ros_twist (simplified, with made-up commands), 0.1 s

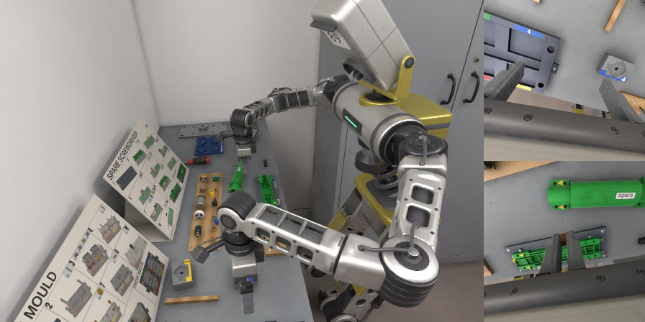R 385 -246 95, 0 0 -100, -10 -99 0, 9. L 465 297 153, 0 0 -100, 0 -100 0, 110. Base. Camera 496 766 758, -8 -85 -52, -99 14 -7

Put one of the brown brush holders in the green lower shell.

right_twist: {linear: {x: -0.184, y: 0.022, z: -0.020}, angular: {x: 0.00, y: 0.00, z: 0.00}}
right_gripper: {position: 0.008}
left_twist: {linear: {x: 0.000, y: 0.000, z: 0.000}, angular: {x: 0.00, y: 0.00, z: 0.00}}
left_gripper: {position: 0.110}
cmd_vel: {linear: {x: 0.000, y: 0.000}, angular: {z: 0.00}}
